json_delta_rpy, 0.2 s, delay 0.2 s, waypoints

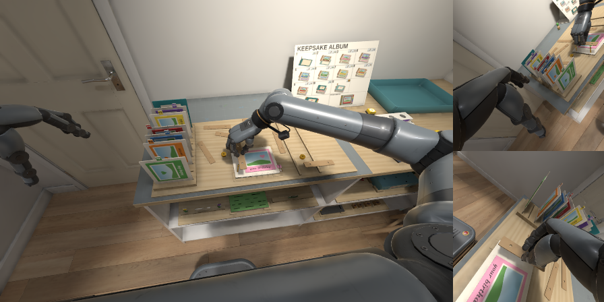R 487 -109 90, 0 0 -100, 3 100 0, 6, tips 16 35 124, 24 55 124, 6 59 125, -14 43 56. L 372 294 307, 0 1 -100, -94 34 0, 96, tips 17 13 122, 29 -106 123, 6 -107 125, -18 -107 121. Base. Head -8 52. Camera 124 -10 573, 61 -9 -79, -14 -99 0

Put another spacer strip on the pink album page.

{"right": {"position": {"x": 0.5, "y": 11.8, "z": -2.6}, "rotation": {"roll": 0.4, "pitch": -0.5, "yaw": -0.5}, "grip": 0.00, "thumb": {"thumb_x": 1.7, "thumb_y": 12.7, "thumb_z": -3.8}, "index": {"index_x": 0.0, "index_y": -4.7, "index_z": -1.7}, "middle": {"middle_x": 0.0, "middle_y": -6.2, "middle_z": -2.4}, "ring": {"ring_x": 0.2, "ring_y": 0.1, "ring_z": 0.0}}, "left": {"position": {"x": 0.2, "y": -0.1, "z": 0.2}, "thumb": {"thumb_x": -0.1, "thumb_y": -0.1, "thumb_z": 0.0}, "index": {"index_x": 0.0, "index_y": 0.1, "index_z": 0.0}, "middle": {"middle_x": 0.0, "middle_y": 0.1, "middle_z": 0.0}, "ring": {"ring_x": 0.0, "ring_y": -0.1, "ring_z": 0.0}}}
